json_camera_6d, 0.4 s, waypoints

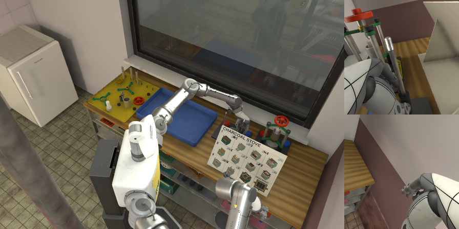R 316 406 1187, 1 68 74, 100 5 -6, 104, tips 9 -10 133, 25 112 135, 6 113 135, -11 113 131. L 471 120 1925, -13 89 43, -94 -25 24, 6, tips 16 -35 133, 19 -66 135, 7 -49 67, -11 -47 60. Base. Camera 2407, -1 -67 -74
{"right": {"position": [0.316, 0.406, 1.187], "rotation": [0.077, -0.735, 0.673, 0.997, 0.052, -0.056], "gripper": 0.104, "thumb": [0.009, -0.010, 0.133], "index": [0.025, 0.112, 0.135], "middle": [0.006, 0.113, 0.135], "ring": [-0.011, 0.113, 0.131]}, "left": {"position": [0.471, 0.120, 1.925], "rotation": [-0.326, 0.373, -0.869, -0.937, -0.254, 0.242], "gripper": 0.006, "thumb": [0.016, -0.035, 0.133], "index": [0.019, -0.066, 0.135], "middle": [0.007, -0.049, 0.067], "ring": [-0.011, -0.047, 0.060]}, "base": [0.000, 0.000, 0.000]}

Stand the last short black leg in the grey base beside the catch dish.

{"right": {"position": [0.316, 0.406, 1.187], "rotation": [0.077, -0.735, 0.673, 0.997, 0.053, -0.055], "gripper": 0.104, "thumb": [0.009, -0.010, 0.133], "index": [0.025, 0.112, 0.135], "middle": [0.007, 0.113, 0.135], "ring": [-0.011, 0.113, 0.131]}, "left": {"position": [0.471, 0.154, 1.962], "rotation": [-0.325, 0.377, -0.867, -0.937, -0.252, 0.242], "gripper": 0.000, "thumb": [0.028, -0.058, 0.125], "index": [0.021, -0.042, 0.125], "middle": [0.007, -0.049, 0.068], "ring": [-0.011, -0.046, 0.060]}, "base": [0.000, 0.000, -0.001]}
